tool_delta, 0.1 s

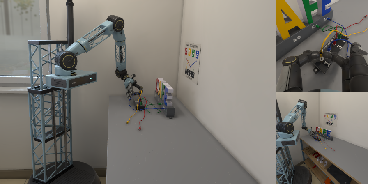R 29 538 2142, 60 55 -58, -72 6 -69, 5, tips 0 -18 160, 30 101 174, 0 11 162, -30 93 177. Base. Camera 630, 1 24 97, 100 -4 0

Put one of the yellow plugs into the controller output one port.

R496500502500499499495t500511494i500505497m500484491r500500500 B500500500
